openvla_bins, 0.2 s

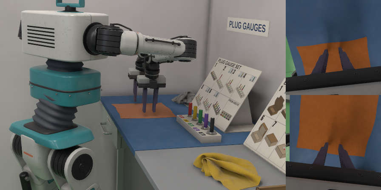R 29 68 1873, -7 93 36, 97 -2 23, 36. L -18 20 2067, -7 92 37, 97 -2 23, 36. Base. Camera 1350, 3 -97 -23

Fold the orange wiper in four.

128 139 131 128 128 128 71 127 139 130 128 128 128 72 128 128 128
